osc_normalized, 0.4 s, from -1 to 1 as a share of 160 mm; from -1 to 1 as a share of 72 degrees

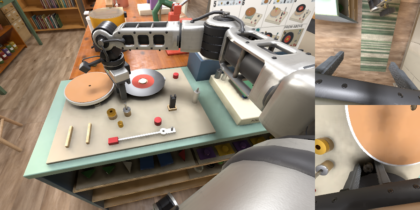R 514 -136 25, 0 0 -100, 100 3 0, 34. L 290 350 209, -1 0 -100, -87 50 0, 110. Base. Head -32 48. Camera 107 -42 396, 57 -35 -74, -53 -85 0

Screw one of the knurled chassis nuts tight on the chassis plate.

[0.003, -0.002, -0.011, 0.000, 0.000, 0.000, 1.00, 0.000, 0.000, 0.000, 0.000, 0.000, 0.000, -1.00, 0.000, 0.000, 0.000, 0.000, 0.000]
